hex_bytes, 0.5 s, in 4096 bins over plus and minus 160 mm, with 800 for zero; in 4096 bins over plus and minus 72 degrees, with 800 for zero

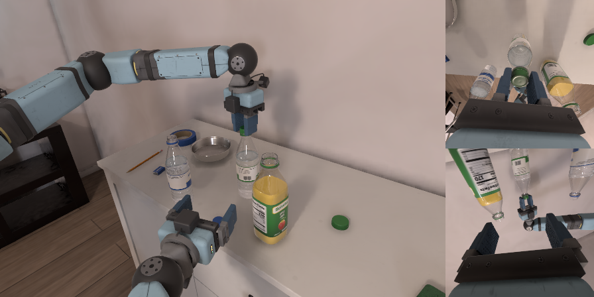R -61 377 451, 40 0 92, -92 0 40, 88. L 31 321 707, 0 100 0, 66 0 -75, 31. Camera 538, -4 47 88, 100 9 0

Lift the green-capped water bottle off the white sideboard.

8008008008008008000F77EF8086D57FD7FE8B1BC9
